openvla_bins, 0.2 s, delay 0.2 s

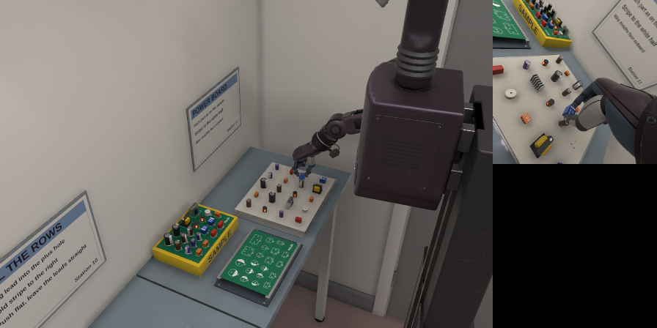R 178 31 1501, 3 80 59, -99 -5 12, 5, tips 14 27 104, 13 52 105, 6 38 53, -9 35 47, -18 36 43. Base. Camera 1792, -3 -81 -59

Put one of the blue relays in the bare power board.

112 153 95 128 96 105 0 128 128 128 128 128 128 128 128 128 128 128 128 128 128 128 128 128 128
